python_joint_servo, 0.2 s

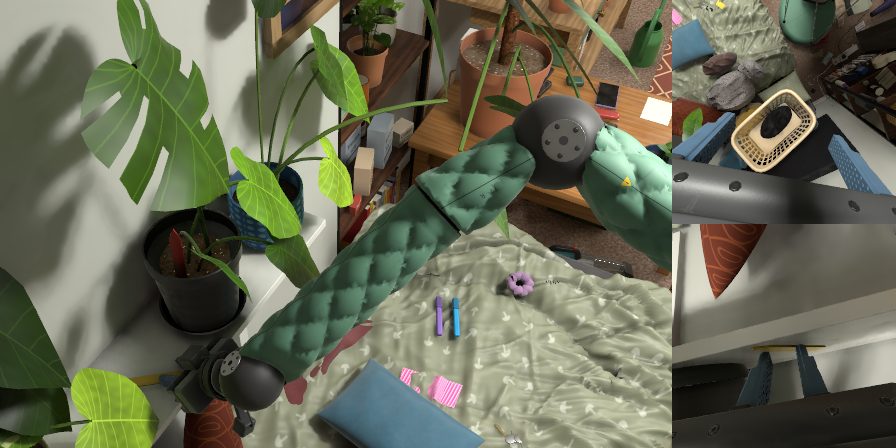R joints -55 135 20 83 -123 47 -73, 952 -692 1206, 52 -60 -61, 76 65 0, 28. L joints 134 21 -100 112 -49 82 -95, 534 -99 1518, 0 0 -100, 0 100 0, 110. Torso joints 870. Camera 884 -38 2160, -20 -67 -71, -96 28 1
right.servo_j([-0.966, 2.364, 0.351, 1.445, -2.146, 0.829, -1.268])
right.gripper.move(0.028)
left.servo_j([2.345, 0.361, -1.747, 1.960, -0.863, 1.429, -1.659])
left.gripper.move(0.110)
torso.move(0.870)

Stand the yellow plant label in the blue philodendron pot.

right.servo_j([-0.977, 2.391, 0.350, 1.424, -2.065, 0.926, -1.224])
